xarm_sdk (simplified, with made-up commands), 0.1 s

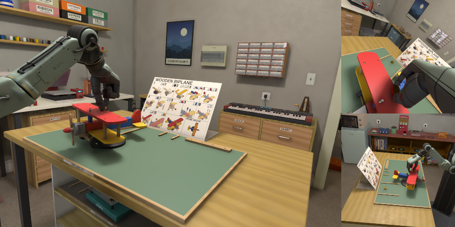R 347 -356 169, 0 -1 -100, 74 -67 1, 7, tips 12 37 148, 25 73 150, 9 54 85, -14 49 75. Base. Camera -495 -254 332, 89 -40 -22, -40 -91 5
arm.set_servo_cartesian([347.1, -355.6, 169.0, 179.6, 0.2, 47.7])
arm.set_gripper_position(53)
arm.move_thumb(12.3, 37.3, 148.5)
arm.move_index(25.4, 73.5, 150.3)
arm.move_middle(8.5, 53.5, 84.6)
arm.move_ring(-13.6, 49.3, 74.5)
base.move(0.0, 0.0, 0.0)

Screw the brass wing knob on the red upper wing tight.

arm.set_servo_cartesian([347.1, -354.9, 169.2, 179.6, 0.2, 47.7])
arm.set_gripper_position(0)
arm.move_thumb(21.3, 41.2, 147.5)
arm.move_index(21.8, 69.4, 148.8)
arm.move_middle(8.5, 53.5, 84.2)
arm.move_ring(-13.6, 49.3, 74.6)
base.move(-0.3, 0.0, 0.0)
